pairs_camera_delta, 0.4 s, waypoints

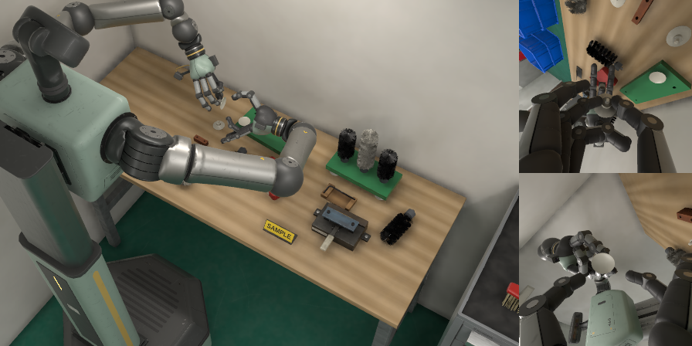R -88 -199 2006, -92 -36 17, -25 86 45, 55, tips 0 -37 134, 23 103 129, 0 36 136, -23 102 130. L -129 -224 2015, 40 88 26, 29 -39 87, 11, tips 0 17 146, 23 -31 146, 0 -11 143, -23 22 97. Base. Camera 1696, -3 -58 -81

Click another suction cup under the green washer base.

R: position x=-21 y=-14 z=+10 rotation rx=-0.8 ry=+1.3 rz=-2.0 grip=-6 thumb thumb_x=+0 thumb_y=+2 thumb_z=-1 index index_x=+0 index_y=+0 index_z=+0 middle middle_x=+0 middle_y=-3 middle_z=-1 ring ring_x=+0 ring_y=+0 ring_z=+0 | L: position x=+0 y=+0 z=+0 rotation rx=+0.1 ry=+0.1 rz=+0.0 grip=-11 thumb thumb_x=+0 thumb_y=-7 thumb_z=-2 index index_x=+0 index_y=+0 index_z=+0 middle middle_x=+0 middle_y=+8 middle_z=-4 ring ring_x=+0 ring_y=+0 ring_z=+0 | base forward=+0 left=+0 turn_left=+0.0
